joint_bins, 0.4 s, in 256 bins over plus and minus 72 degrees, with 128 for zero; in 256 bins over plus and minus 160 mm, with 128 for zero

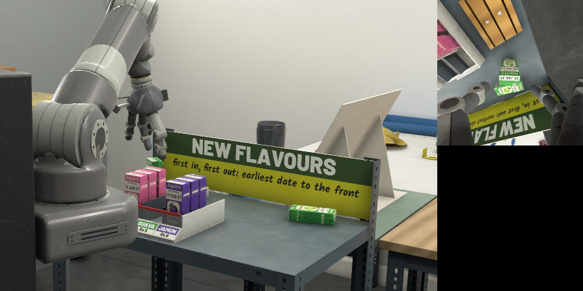R joints -35 54 25 60 -55 78 -36, 595 517 153, 21 -2 -98, 23 97 3, 83, tips 0 -54 176, 30 125 157, 0 52 178, -30 122 159. Torso joints 883. Base. Camera -526 -1129 560, 62 76 -20, 78 -63 3

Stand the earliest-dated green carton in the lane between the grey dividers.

129 131 129 130 127 123 132 81 128 140 128 128 128 128 128 116 128 128 127 129 129 128 128 128
